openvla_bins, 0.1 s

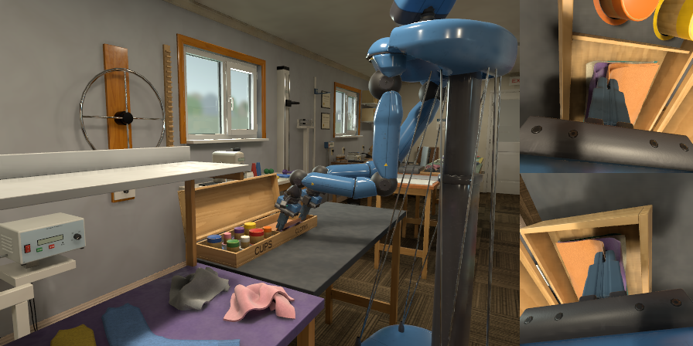R 200 204 1615, -31 89 32, 76 44 -47, 2. L 86 223 1452, -32 89 33, -77 -44 47, 2. Base. Camera 441, -1 -99 -12

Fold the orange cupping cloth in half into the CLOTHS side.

130 130 127 128 128 126 0 130 130 126 128 128 128 0 128 128 128
